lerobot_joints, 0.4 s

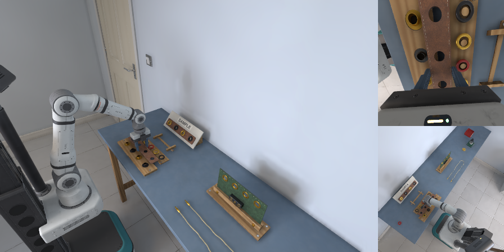R joints 0 9 117 0 54 89, 485 -3 46, 1 0 -100, 100 0 1, 53. Torso joints 318. Base. Camera 80 -942 883, 53 64 -56, 78 -63 2
{"j1.pos": 0.4, "j2.pos": 9.2, "j3.pos": 116.7, "j4.pos": 0.0, "j5.pos": 53.7, "j6.pos": 89.4, "grip.pos": 48, "t1.pos": 317.7, "forward.pos": 0.0, "left.pos": 0.0, "turn_left.pos": 0.0}

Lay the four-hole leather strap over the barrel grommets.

{"j1.pos": 0.5, "j2.pos": 3.9, "j3.pos": 123.2, "j4.pos": 0.0, "j5.pos": 52.5, "j6.pos": 89.4, "grip.pos": 39, "t1.pos": 317.7, "forward.pos": 0.1, "left.pos": 0.0, "turn_left.pos": 0.0}
